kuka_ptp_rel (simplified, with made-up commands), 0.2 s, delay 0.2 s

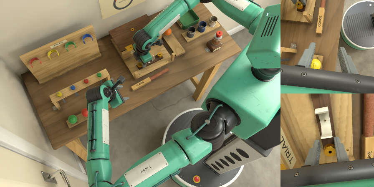R joints 82 13 -102 91 -99 76 10, 541 33 40, 0 0 -100, -94 34 0, 30. L joints 73 74 -81 120 111 -65 105, 461 265 164, -5 -56 -82, -93 33 -18, 50. Torso joints 660. Base. Camera 101 572 1261, 25 -30 -92, -76 -65 0

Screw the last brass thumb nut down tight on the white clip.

R: PTP_REL {A1 0.67, A2 -0.17, A3 -0.80, A4 1.43, A5 0.28, A6 -0.59, A7 1.59}
L: PTP_REL {A1 0.13, A2 -0.01, A3 0.03, A4 0.39, A5 -0.23, A6 0.02, A7 0.48}
